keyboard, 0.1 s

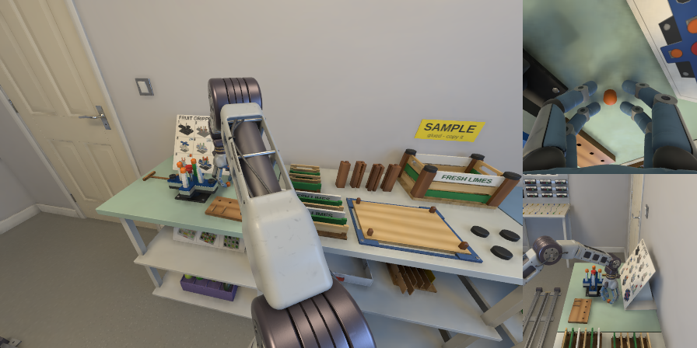R -164 489 746, 5 100 -6, 74 0 68, 35, tips 18 -25 147, 18 25 147, -18 23 147, -18 -23 147. Base. Head -52 31. Camera 511, 0 51 86, 100 0 0

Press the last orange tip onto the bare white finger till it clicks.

> d3 r1 s3 x11
